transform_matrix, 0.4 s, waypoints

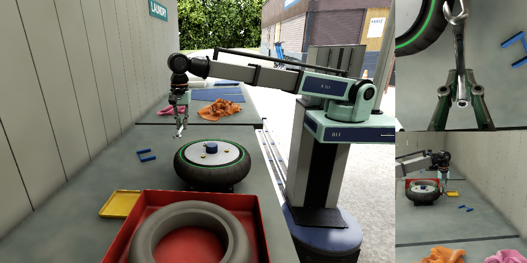R 332 -715 145, 0 0 -100, -3 -100 0, 12. Base. Camera 1134 -547 429, -93 -13 -36, -12 99 -3
matrix: 1.000 -0.026 0.002 0.332 -0.026 -1.000 -0.002 -0.715 0.002 0.002 -1.000 0.145; gripper: 0.012
base: 0.000 0.000 0.000

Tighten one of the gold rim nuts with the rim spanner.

matrix: 0.907 0.422 0.003 0.331 0.422 -0.907 -0.002 -0.679 0.002 0.003 -1.000 0.135; gripper: 0.000
